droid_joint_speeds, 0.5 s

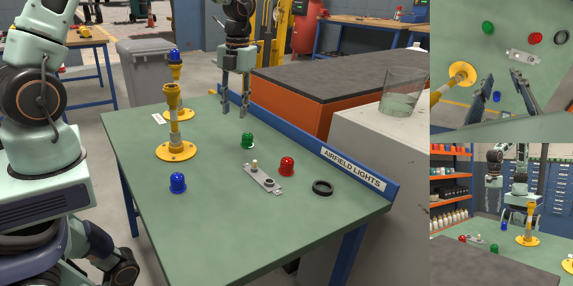R joints -24 29 -24 98 14 57 -35, 529 57 1012, 0 0 -100, 51 -86 0, 46. Torso joints 381. Base. Camera 108 -612 1335, 41 77 -49, 88 -47 0

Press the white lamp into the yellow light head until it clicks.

[0.30, 0.42, 0.09, -0.16, 0.16, -0.25, -0.26, 0.66, 0.000, 0.000, 0.000, 0.000]
